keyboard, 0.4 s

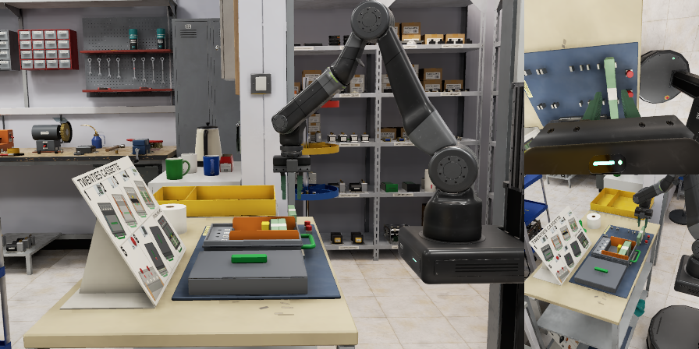R 85 292 1622, 0 100 0, 100 0 -1, 34. Base. Camera 413, 0 14 99, 100 1 0

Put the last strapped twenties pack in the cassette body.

> f3 s1
